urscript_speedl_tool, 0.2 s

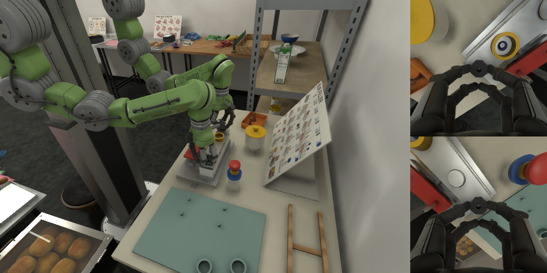R -31 511 518, 0 100 0, 52 1 -85, 24, tips 18 -20 146, 18 21 146, -18 7 142, -18 -7 142. L 46 511 727, 0 100 0, -90 0 -43, 24, tips 19 20 146, 18 -20 146, -18 -7 142, -18 6 142. Camera 633, -3 62 79, 100 5 0

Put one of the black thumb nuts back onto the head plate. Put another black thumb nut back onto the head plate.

speedl(in_tool([-0.002, -0.007, 0.003, -0.03, -0.02, 0.46]), a=5) # right
rq_move(236) # right
set_thumb([0.000, 0.000, 0.000]) # right
set_index([0.000, 0.000, 0.000]) # right
set_middle([0.000, 0.000, 0.000]) # right
set_ring([0.000, 0.000, 0.000]) # right
speedl(in_tool([0.004, -0.006, 0.001, 0.00, 0.00, 0.48]), a=5) # left
rq_move(236) # left
set_thumb([0.000, 0.000, 0.000]) # left
set_index([0.000, 0.000, 0.000]) # left
set_middle([0.000, 0.000, 0.000]) # left
set_ring([0.000, 0.000, 0.000]) # left
